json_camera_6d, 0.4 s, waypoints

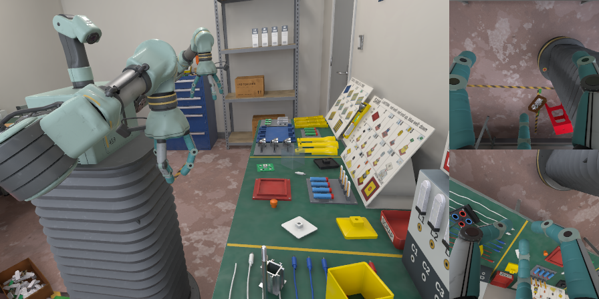R -115 50 627, 8 93 37, 19 -38 91, 30, tips 0 -28 147, 18 11 147, -18 10 147. L -70 -253 1247, 9 93 37, 33 32 -89, 142, tips 0 82 147, 71 -41 147, -71 -41 147. Base. Camera 532, -8 -93 -37
{"right": {"position": [-0.115, 0.050, 0.627], "rotation": [-0.979, 0.006, 0.205, 0.188, -0.376, 0.908], "gripper": 0.030, "thumb": [0.000, -0.028, 0.147], "index": [0.018, 0.011, 0.147], "middle": [-0.018, 0.010, 0.147]}, "left": {"position": [-0.070, -0.253, 1.247], "rotation": [0.941, -0.197, 0.275, 0.327, 0.320, -0.889], "gripper": 0.142, "thumb": [0.000, 0.082, 0.147], "index": [0.071, -0.041, 0.147], "middle": [-0.071, -0.041, 0.147]}, "base": [0.000, 0.000, 0.000]}

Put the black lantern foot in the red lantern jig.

{"right": {"position": [-0.112, 0.051, 0.627], "rotation": [-0.979, 0.002, 0.203, 0.188, -0.375, 0.908], "gripper": 0.016, "thumb": [0.000, -0.016, 0.144], "index": [0.009, 0.006, 0.143], "middle": [-0.010, 0.006, 0.143]}, "left": {"position": [-0.067, -0.252, 1.247], "rotation": [0.941, -0.193, 0.277, 0.327, 0.322, -0.889], "gripper": 0.142, "thumb": [0.000, 0.082, 0.147], "index": [0.071, -0.041, 0.147], "middle": [-0.071, -0.041, 0.147]}, "base": [0.059, 0.026, 0.002]}
